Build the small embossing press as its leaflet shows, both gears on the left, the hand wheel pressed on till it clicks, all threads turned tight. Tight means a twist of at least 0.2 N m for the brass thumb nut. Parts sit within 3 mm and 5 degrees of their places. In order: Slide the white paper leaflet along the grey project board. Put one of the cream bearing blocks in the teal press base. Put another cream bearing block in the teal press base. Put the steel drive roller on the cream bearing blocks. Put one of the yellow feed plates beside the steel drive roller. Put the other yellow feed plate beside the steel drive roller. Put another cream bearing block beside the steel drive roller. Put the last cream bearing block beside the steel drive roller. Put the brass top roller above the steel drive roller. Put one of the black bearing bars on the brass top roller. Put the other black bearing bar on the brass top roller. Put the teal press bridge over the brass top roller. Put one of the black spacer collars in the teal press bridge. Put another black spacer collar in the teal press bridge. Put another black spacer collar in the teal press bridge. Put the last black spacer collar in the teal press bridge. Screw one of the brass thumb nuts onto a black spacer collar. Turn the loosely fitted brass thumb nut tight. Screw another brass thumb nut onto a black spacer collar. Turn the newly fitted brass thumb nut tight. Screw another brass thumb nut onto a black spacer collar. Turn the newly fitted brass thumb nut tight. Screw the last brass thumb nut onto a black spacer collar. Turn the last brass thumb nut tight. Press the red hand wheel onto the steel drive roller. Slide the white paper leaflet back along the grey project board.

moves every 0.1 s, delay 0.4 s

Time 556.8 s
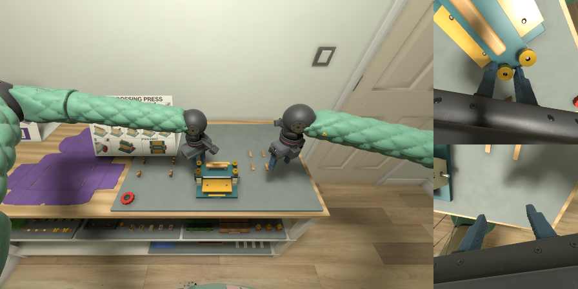C545 R559628350500600500590500544065e675577300 L481638358500600500430500428028e359555340

L499498499500440500500
L499498499500440500500e499511499
L499500498500442500500
L499499499500442500500e502510500
L499499499500441500500
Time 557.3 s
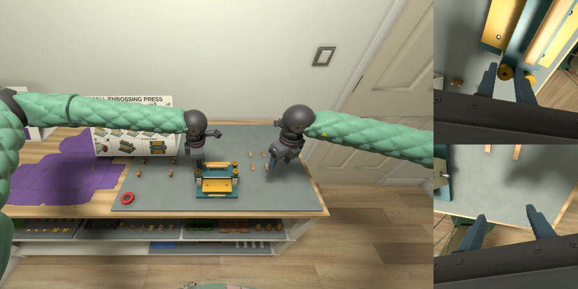C545 R559628350500600500590500544065e675577300 L481638359500600500527500404028e359559340

L499499499500442500500
L499499499500440500500e501512499
L499499499500442500500
L499499499501441500500
L499499499501441500500e499512498
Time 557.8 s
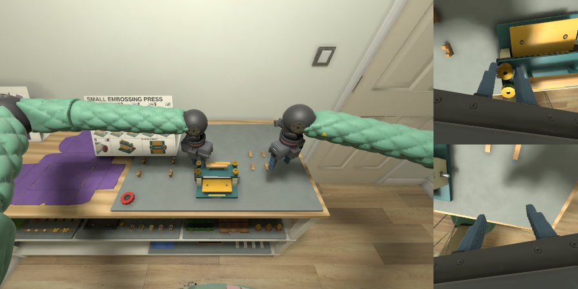C545 R559628350500600500590500544065e675577300 L481638358500600500597500475028e358564339

L499499499500441499500
L499498499500441499481e501511498
L499500499500475500500
L499499499500519500500
L500499498500550500500e503491504
